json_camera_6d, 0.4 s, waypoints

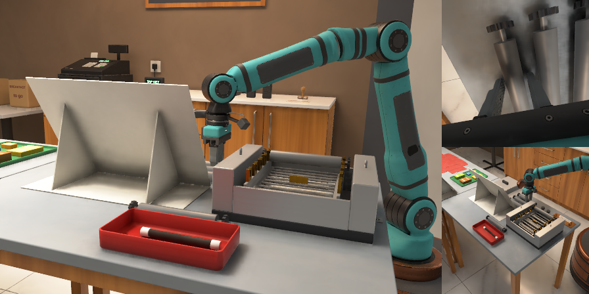R -12 55 1152, -3 98 21, -33 19 -93, 37. Camera 296, 3 -98 -21
{"arm": {"position": [-0.012, 0.055, 1.152], "rotation": [0.944, 0.096, -0.316, -0.329, 0.189, -0.925], "gripper": 0.037}}

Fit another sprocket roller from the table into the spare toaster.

{"arm": {"position": [-0.012, 0.049, 1.150], "rotation": [0.944, 0.094, -0.316, -0.328, 0.189, -0.925], "gripper": 0.000}}
